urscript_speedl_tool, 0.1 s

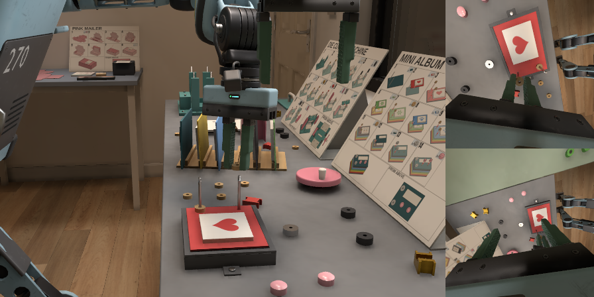R 101 72 592, 0 100 0, -100 0 -8, 87. L 23 234 743, -5 99 -11, -91 0 41, 17. Base. Camera 348, 0 27 96, 100 0 0

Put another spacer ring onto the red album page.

speedl(in_tool([0.000, 0.000, 0.000, 0.00, 0.00, 0.00]), a=5) # right
rq_move(54) # right
speedl(in_tool([0.004, -0.002, 0.000, 0.00, 0.00, 0.00]), a=5) # left
rq_move(255) # left
set_base([0.000, 0.000, 0.00])
